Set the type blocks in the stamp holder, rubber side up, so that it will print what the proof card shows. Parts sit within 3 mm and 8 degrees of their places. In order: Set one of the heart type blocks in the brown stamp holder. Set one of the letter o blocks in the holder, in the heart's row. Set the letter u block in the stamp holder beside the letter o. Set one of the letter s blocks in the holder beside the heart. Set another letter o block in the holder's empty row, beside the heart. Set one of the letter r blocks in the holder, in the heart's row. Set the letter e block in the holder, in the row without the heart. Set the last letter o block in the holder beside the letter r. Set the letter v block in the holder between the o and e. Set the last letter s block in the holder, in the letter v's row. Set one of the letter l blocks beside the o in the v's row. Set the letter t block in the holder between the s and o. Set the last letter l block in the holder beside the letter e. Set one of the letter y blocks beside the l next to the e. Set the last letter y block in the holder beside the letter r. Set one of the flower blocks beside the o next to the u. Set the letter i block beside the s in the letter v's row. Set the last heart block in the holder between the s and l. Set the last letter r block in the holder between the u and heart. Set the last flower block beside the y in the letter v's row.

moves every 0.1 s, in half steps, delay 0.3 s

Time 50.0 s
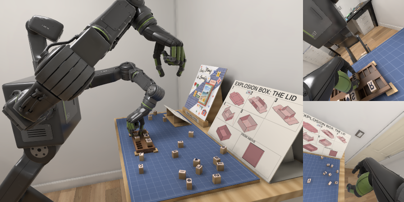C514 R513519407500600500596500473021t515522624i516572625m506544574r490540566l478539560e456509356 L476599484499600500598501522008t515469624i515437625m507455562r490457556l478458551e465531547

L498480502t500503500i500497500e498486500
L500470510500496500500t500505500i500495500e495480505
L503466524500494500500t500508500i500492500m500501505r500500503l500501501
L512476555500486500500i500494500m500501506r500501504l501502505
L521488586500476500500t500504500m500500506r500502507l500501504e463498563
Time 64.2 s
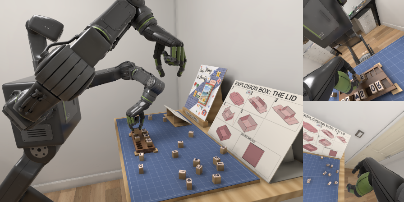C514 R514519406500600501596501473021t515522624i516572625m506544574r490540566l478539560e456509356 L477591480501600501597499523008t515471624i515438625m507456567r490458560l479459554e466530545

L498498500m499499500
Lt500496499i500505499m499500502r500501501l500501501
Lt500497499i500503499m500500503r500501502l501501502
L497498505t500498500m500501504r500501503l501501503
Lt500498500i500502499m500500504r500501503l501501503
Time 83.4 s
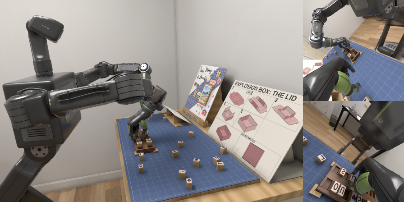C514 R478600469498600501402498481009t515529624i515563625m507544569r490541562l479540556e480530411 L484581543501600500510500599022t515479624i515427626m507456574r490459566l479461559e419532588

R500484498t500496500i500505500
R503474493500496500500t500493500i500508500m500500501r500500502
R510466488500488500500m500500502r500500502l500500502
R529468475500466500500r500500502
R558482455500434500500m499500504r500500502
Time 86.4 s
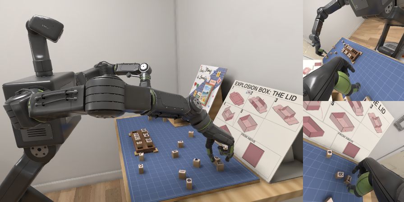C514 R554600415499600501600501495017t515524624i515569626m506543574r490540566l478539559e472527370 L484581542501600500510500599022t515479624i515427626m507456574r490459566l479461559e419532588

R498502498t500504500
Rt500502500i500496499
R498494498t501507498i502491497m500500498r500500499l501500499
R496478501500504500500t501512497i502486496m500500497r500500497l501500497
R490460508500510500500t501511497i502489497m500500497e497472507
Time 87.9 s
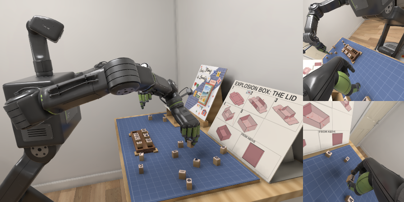C514 R530591440501600501549501413010t515528624i515562625m506544566r490541559l479540553e478518397 L484581543501600500510500599022t515479624i515427626m507456574r490459566l479461559e419532588

R417502580501596504500m500501498e494556585
R419500579500594502500t501505499i501494498m500501499e483524582
R419498581500594500500t500504499i500496499m500500501r500500501l500500501e480512570
R421498581500596502500t500503499i500497499m500499503r500500502e486524546
R423500578502594502500t500502500i500498500m500499503r500499503l501499502e498540519
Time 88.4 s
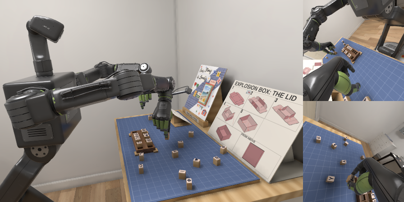C514 R509592462500600501463501407009t515529624i515562625m506544565r490542558l478541553e478529423 L484581543501600500510500599022t515479624i515427626m507456574r490459566l479461559e419532588

R428500571502588502500m500500503l501499502e505536497
R446500553502568502500t500504499i500497499r500499502l501499502e504516491
R465502534502544500500t500503499m500500502e503506493 Le500498500
R481502516502522500500t500502499r500500501
R493498504i500498500m500500502r500500501l500500501
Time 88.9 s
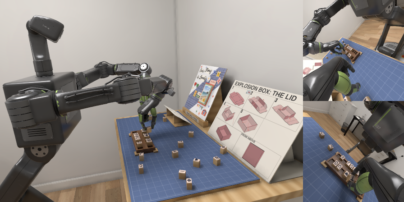C514 R489591483500600500406500466010t515528625i515563626m507544569r490541561l479540555e476535432 L484581543501600500510500599022t515479624i515427626m507456574r490459566l479461559e419532588

Rt500505499i500495499m500500501
Rt500508498i501493498m500500499r500500499l500501499
Rt500507499i501493498m500500497r500501497l501501498
Rt501505499i501495498
R497506497500500502500t501504499i501496499l500500499
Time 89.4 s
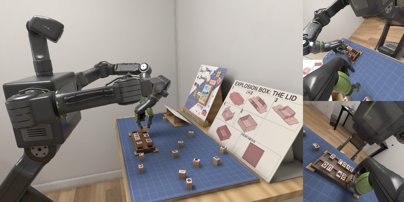C514 R486592487500600500402500479009t515529624i515562626m507544571r490541563l478539557e477536430 L484581543501600500510500599022t515479624i515427626m507456574r490459566l479461559e419531588

R497518497501502504500
R496526499501502504500t500505499r500500501
R498526498t500506499i500494499r499500500
R498522498m500500499r500500499e497526507 Le502502500
R497518497t500505499r500500499l501500499e498526502
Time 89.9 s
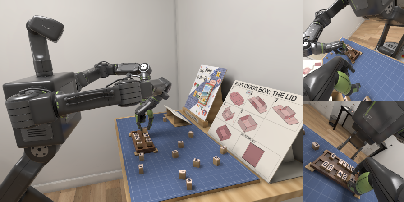C514 R486595487498600500402498480009t515529624i516562625m507544568r490541560l478540555e477537430 L484581543501600500510500599022t515479624i515427626m507456574r490459566l479461559e419531588

R497512497t501503500i501496499l501500500e498518502
R499504496500500500500t501502500m500500501r500500501
Ri500497499m500500502r500500502l500500502
Rt500502499i500498499m499500503r500500502
Rr500499502l500499502
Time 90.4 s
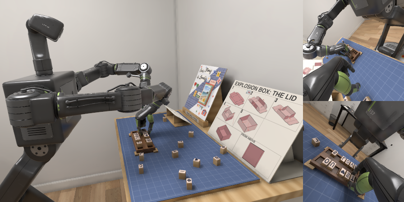C514 R486600487498600501402498480009t515529624i515562626m507544567r490541560l479540554e477543430 L484581542501600500510500599022t515479624i515427626m507456574r490459566l479461559e419531588

Rt500501500i500499500m500500501r500500501l501500500
R498496498t500500501i500499500m501500498r500500499l500500499
R498490498t500498500i500502500
R498484498t500496500i500504500
R496474493500496500500t500491500i500511500m500500501r500500501l500500501
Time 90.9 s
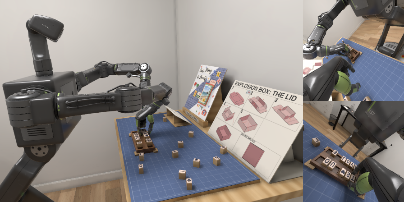C514 R486600487498600500402498480011t515528625i515563626m507543569r490541562l479540556e477543431 L484581543501600500510500599022t515479624i515427626m507456574r490459566l479461559e419531588

R496466480500488500500t500494500i500509500m499499503r500500502
R496468454500466500500t500497500i500505500m499499504l501499503
R494482417500436500500m499500504r500500502
R493494391500414498500m500501503r500500502l501499502
R492498379502402498500r500500502l500500502e510442426
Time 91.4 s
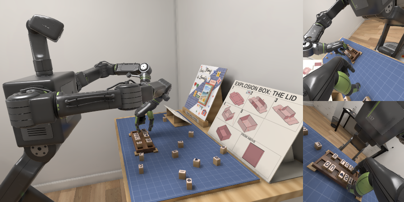C514 R486594484498600500404498473022t515521625i515573626m507543570r490541562l478540556e477540429 L484581543501600500510500599022t515479624i515427626m507456574r490459566l479461559e419531588

R491498375502398498500m500501502r500500502e498402427
R489498373500398498500e486392427
R491506391498414500500r500499501e485426432
R494518424498440500500e493474448
R496522456500466500500e498498470
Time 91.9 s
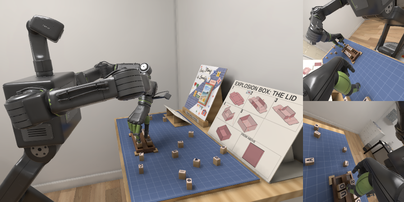C514 R484594454500600501456501410023t515521625i515573626m506544574r490541565l478539560e480527411 L484581542501600500510500599022t515479624i515427626m507456574r490459566l479461559e419532588

R498512482500486500500
hold
hold
hold
R500514498500498500500t500506500i500493500
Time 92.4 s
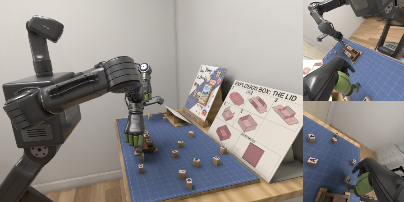C514 R483597440500600501495501400023t515521625i515573626m506544574r490540566l478539560e478517399 L484581542501600500510500599022t515479624i515427626m507456574r490459566l479461559e419532588

R500528498
R500528498t500506500i500493500
R500520498t500505500i500495500
R498510498t500507498i500492498m500500499r500500499l501500499
Rt500503500i500498500m500499500r500501500l501500500
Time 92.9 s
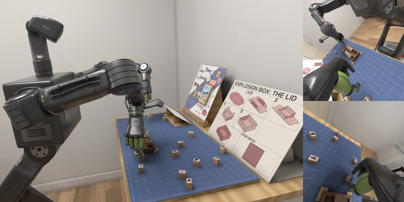C514 R483601440499600500496500400015t515526625i515567626m506544574r490540566l478539560e478519399 L484581542501600500510500599022t515479624i515427626m507456574r490459566l479461559e419532588

Ri500499500r500501500
R498496498500498500500r500500501
R498480500500496500500i500499499
R497460507500490500500m500501500
R492446528500468500500t500502499
